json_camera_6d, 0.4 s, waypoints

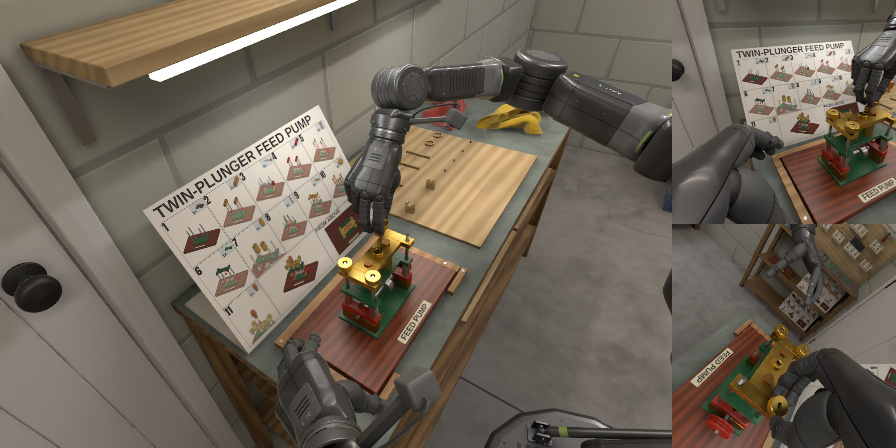R 78 -5 676, 8 75 66, -50 60 -62, 16, tips 13 32 123, 24 64 125, 6 62 124, -10 40 62, -21 39 56. L 10 186 484, 36 22 91, 74 53 -42, 96, tips 15 12 123, 21 -106 124, 4 -106 125, -13 -107 122, -28 -104 102. Base. Camera 610, -8 -75 -65
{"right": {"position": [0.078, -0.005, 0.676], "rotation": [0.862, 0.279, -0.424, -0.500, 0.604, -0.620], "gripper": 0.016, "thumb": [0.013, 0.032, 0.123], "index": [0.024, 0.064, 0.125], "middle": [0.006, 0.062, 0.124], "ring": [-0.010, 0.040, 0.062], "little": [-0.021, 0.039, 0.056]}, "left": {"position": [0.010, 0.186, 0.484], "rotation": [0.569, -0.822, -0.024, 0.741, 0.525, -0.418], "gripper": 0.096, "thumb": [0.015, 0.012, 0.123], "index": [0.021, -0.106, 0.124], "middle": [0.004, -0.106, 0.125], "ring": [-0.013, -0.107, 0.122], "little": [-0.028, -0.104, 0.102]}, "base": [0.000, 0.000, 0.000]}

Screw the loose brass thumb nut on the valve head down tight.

{"right": {"position": [0.078, -0.004, 0.674], "rotation": [0.261, 0.615, -0.744, -0.962, 0.230, -0.148], "gripper": 0.001, "thumb": [0.018, 0.045, 0.119], "index": [0.023, 0.056, 0.123], "middle": [0.006, 0.057, 0.123], "ring": [-0.010, 0.040, 0.059], "little": [-0.021, 0.040, 0.053]}, "left": {"position": [0.010, 0.186, 0.483], "rotation": [0.568, -0.822, -0.024, 0.742, 0.525, -0.417], "gripper": 0.096, "thumb": [0.015, 0.012, 0.123], "index": [0.021, -0.106, 0.124], "middle": [0.004, -0.106, 0.125], "ring": [-0.013, -0.107, 0.122], "little": [-0.028, -0.104, 0.102]}, "base": [0.000, 0.000, 0.000]}
